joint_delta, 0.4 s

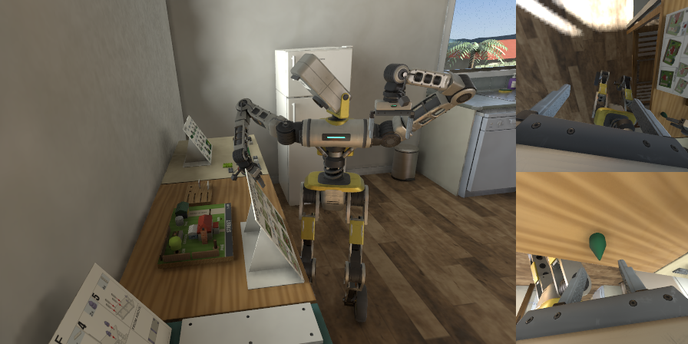R joints 63 132 -106 139 -85 77 35, 25 -377 864, -41 29 -86, -57 -82 0, 57. L joints 155 46 -110 111 141 -102 63, 290 181 1208, 0 0 -100, 0 -100 0, 110. Torso joints 389. Base. Camera 1429 -10 1540, -89 -23 -39, -23 97 -5

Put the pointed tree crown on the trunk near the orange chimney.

R499485484493489485506500 L500500500500500500500500 B500500500
